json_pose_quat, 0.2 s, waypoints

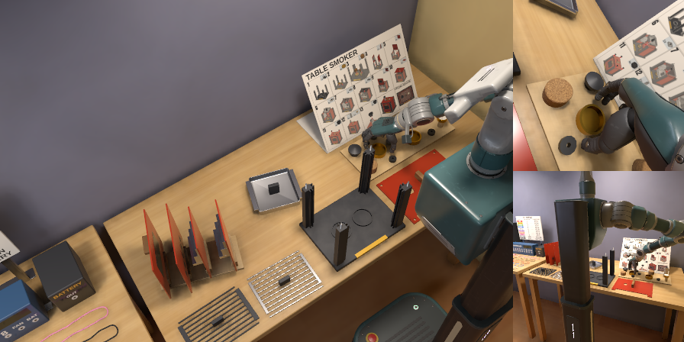R 500 -165 41, 0 1 -100, 81 59 0, 70, tips 15 4 125, 24 89 126, 6 89 125, -10 40 66, -21 39 59. Base. Camera -282 690 1477, 53 -26 -81, -54 -84 -9
{"arm": {"position": [0.500, -0.165, 0.041], "rotation": [0.003, -0.453, -0.892, -0.003], "gripper": 0.070, "thumb": [0.015, 0.004, 0.125], "index": [0.024, 0.089, 0.126], "middle": [0.006, 0.089, 0.125], "ring": [-0.010, 0.040, 0.066], "little": [-0.021, 0.039, 0.059]}, "base": [0.000, 0.000, 0.000]}

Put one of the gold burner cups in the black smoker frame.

{"arm": {"position": [0.501, -0.165, 0.029], "rotation": [0.002, -0.453, -0.891, -0.004], "middle": [0.006, 0.088, 0.125]}, "base": [-0.001, 0.000, 0.000]}
